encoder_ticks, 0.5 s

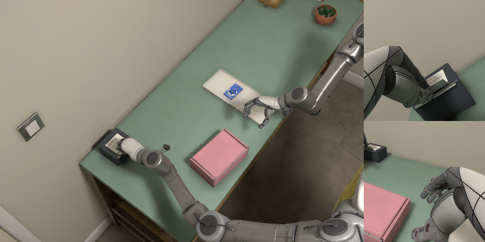R joints 73 71 -105 135 4 -52 133, 558 -147 169, 13 41 -90, 99 -10 10, 60, tips 12 13 134, 25 89 136, 6 89 136, -11 90 132. L joints 53 29 -54 48 -4 -25 74, 928 249 100, 50 0 -87, -87 -1 -50, 0, tips 17 -42 135, 18 -57 136, 6 -47 80, -11 -44 71. Torso joints 753. Base. Camera 228 713 1500, 35 -43 -83, -79 -61 -3
2880,2855,851,3580,2096,1456,3562,60,12,13,134,25,89,136,6,89,136,-11,90,132,2654,2379,1433,2597,2003,1764,2892,0,17,-42,135,18,-57,136,6,-47,80,-11,-44,71,753,0,0,2048

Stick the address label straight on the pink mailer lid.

2881,2855,851,3581,2097,1455,3562,60,13,12,134,25,89,136,6,89,136,-11,90,132,2691,2410,1389,2631,2071,1736,2882,0,21,-73,120,24,-26,119,7,-47,75,-11,-44,66,752,0,0,2048
